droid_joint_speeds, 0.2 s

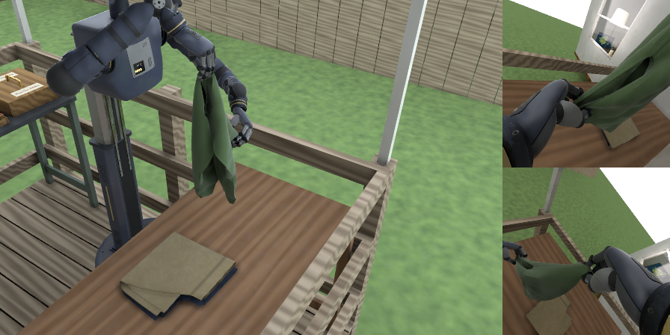R joints 113 50 -73 97 91 -91 31, 531 -211 665, 0 -1 -100, 94 33 0, 0, tips 19 53 119, 23 64 127, 4 48 122, -12 49 122, -27 51 109. L joints 29 31 -44 109 52 -42 61, 510 -23 329, -11 -84 -53, -99 13 1, 0, tips 17 -44 122, 22 -59 125, 5 -57 124, -13 -53 122, -28 -54 109. Torso joints 876. Base. Camera 1229 -1211 1224, -38 71 -59, 88 48 2

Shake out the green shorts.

[-0.10, 0.08, -0.04, 0.18, -0.12, 0.08, 0.18, 1.00, 0.000, 0.000, 0.000, 0.000, 0.000, 0.000, 0.000, 0.000, 0.000, 0.000, 0.000, 0.000, 0.000, 0.000, 0.000, 0.12, 0.30, 0.04, 0.16, 0.09, -0.25, -0.03, 1.00, 0.000, 0.000, 0.000, 0.000, 0.000, 0.000, 0.000, 0.000, 0.000, 0.000, 0.000, 0.000, 0.000, 0.000, 0.000, 0.004, 0.000, 0.000, 0.00]
